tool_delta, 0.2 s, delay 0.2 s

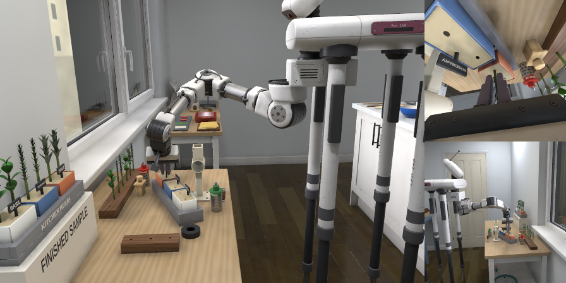R -187 429 1223, -3 82 57, -100 1 -6, 9. Base. Camera 539, -1 25 97, 100 3 0

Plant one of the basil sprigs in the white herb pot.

R509510459493500490511 B500500500
